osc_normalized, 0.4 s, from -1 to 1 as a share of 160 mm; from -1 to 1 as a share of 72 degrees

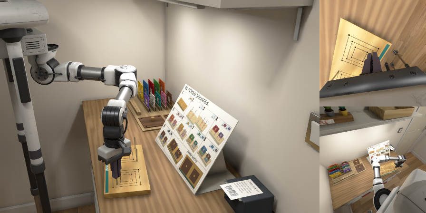R 319 -532 67, 0 0 -100, -96 -28 0, 3. Base. Camera -34 -1385 702, 49 78 -38, 85 -53 0

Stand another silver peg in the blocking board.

[0.000, 0.000, 0.000, 0.000, 0.000, 0.000, 0.72, 0.000, 0.000, 0.000]
